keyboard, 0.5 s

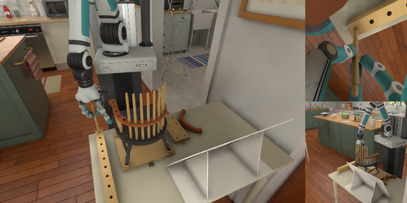R -268 480 590, 0 100 0, -85 0 -52, 13, tips 0 -14 147, 113 -37 129, 8 12 147, -9 12 147, -111 -36 131. Base. Camera 662, 0 58 82, 100 0 0

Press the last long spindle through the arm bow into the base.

> f1 x13 thumb 0 13 -6 index -1 1 1 middle -7 -11 -6 ring 7 -9 -5 little 1 1 1
